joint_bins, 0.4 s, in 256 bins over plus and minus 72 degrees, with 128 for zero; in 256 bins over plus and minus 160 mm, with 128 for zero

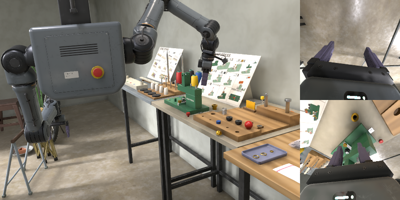R joints 136 21 102 114 59 24 67, 251 -606 953, 20 11 -97, -91 39 -14, 46. L joints 7 0 -4 95 3 -101 2, 469 220 673, 0 0 -100, 0 100 0, 94. Torso joints 330. Base. Camera -1126 -71 1268, 95 -16 -26, -19 -98 -7

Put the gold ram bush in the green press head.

106 134 135 119 125 119 76 124 128 128 128 128 128 128 128 255 129 128 128 128
